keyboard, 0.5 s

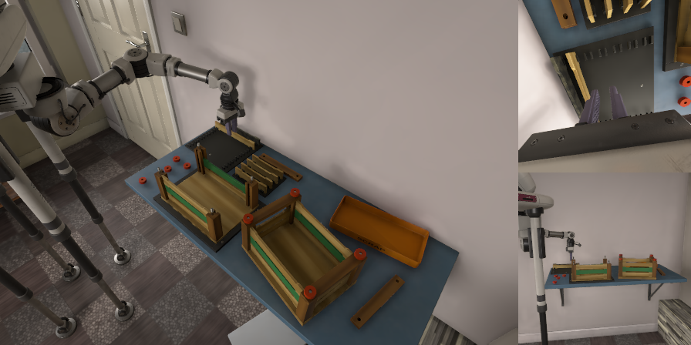R -111 775 1036, 0 100 -1, -66 0 -75, 20. Base. Camera 873, 0 70 71, 100 -1 0

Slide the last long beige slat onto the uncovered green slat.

> d2 f8 w69
